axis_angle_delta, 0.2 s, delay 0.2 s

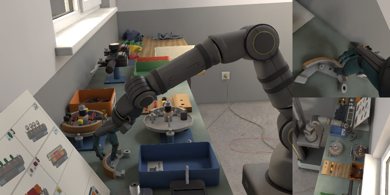R 575 7 22, 0 0 -100, 92 -39 0, 16, tips 12 25 105, 20 54 106, 5 54 105. Base. Camera 445 786 463, 2 -94 -34, -100 0 -5

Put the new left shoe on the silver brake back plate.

position: 0.0 0.0 0.0; gripper: 0.0; thumb: 0.0 0.9 0.0; index: 0.0 -0.9 0.0; middle: 0.0 -0.7 0.0
